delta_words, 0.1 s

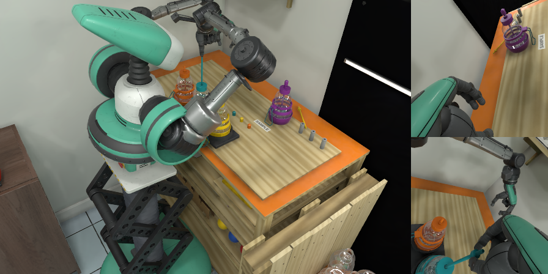R -1 638 1224, 0 100 2, 8 -2 100, 4, tips 15 33 124, 16 59 126, 6 44 66, -10 42 58, -22 41 53. L 110 753 1521, 0 100 0, -97 0 26, 40, tips 15 -19 124, 23 -74 125, 6 -74 125, -10 -40 66, -21 -39 59. Base. Camera 1848, 1 66 75, 100 -2 0

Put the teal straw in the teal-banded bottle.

R down 5 near 1 close 4t501507498i501493498m500500500r500500500l501500499 L right 0 open 1t500500500i500499500m500500500r499500500l500499500 B500500500
